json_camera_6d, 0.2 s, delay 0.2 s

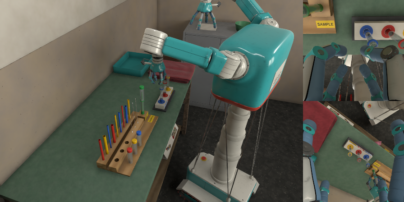R 305 -455 1342, 1 81 59, -47 53 -71, 126, tips 0 -73 123, 72 0 123, 0 72 123, -72 0 123. L 36 -117 1320, 2 80 60, -44 -53 72, 32, tips 0 23 123, 22 0 123, 0 -23 123, -23 0 123. Base. Camera 903, -1 -81 -59
{"right": {"position": [0.305, -0.455, 1.342], "rotation": [0.882, 0.273, -0.384, -0.471, 0.526, -0.708], "gripper": 0.126, "thumb": [0.000, -0.073, 0.123], "index": [0.072, 0.000, 0.123], "middle": [0.000, 0.072, 0.123], "ring": [-0.072, 0.000, 0.123]}, "left": {"position": [0.036, -0.117, 1.320], "rotation": [-0.899, 0.274, -0.342, -0.438, -0.534, 0.724], "gripper": 0.032, "thumb": [0.000, 0.023, 0.123], "index": [0.022, 0.000, 0.123], "middle": [0.000, -0.023, 0.123], "ring": [-0.023, 0.000, 0.123]}, "base": [0.000, 0.000, 0.000]}

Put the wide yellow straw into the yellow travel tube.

{"right": {"position": [0.305, -0.455, 1.342], "rotation": [0.882, 0.273, -0.384, -0.471, 0.526, -0.708], "gripper": 0.126, "thumb": [0.000, -0.073, 0.123], "index": [0.072, 0.000, 0.123], "middle": [0.000, 0.072, 0.123], "ring": [-0.072, 0.000, 0.123]}, "left": {"position": [-0.015, -0.105, 1.238], "rotation": [-0.899, 0.274, -0.342, -0.438, -0.531, 0.726], "gripper": 0.032, "thumb": [0.000, 0.022, 0.123], "index": [0.023, 0.000, 0.123], "middle": [0.000, -0.022, 0.123], "ring": [-0.023, 0.000, 0.123]}, "base": [0.000, 0.000, 0.000]}
